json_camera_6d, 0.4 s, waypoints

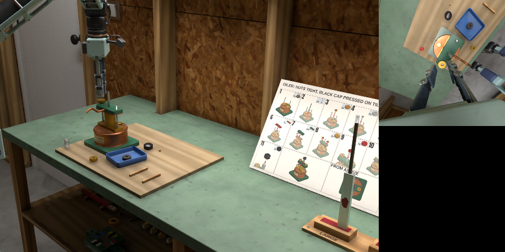R -304 -125 1567, -1 93 36, 1 36 -93, 34. Base. Camera 650, 0 -93 -36
{"arm": {"position": [-0.304, -0.125, 1.567], "rotation": [1.000, 0.003, 0.017, 0.015, 0.357, -0.934], "gripper": 0.034}, "base": [0.000, 0.000, 0.000]}

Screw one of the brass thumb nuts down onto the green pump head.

{"arm": {"position": [-0.304, -0.122, 1.568], "rotation": [0.597, -0.288, 0.749, 0.802, 0.221, -0.555], "gripper": 0.034}, "base": [0.000, 0.000, 0.000]}
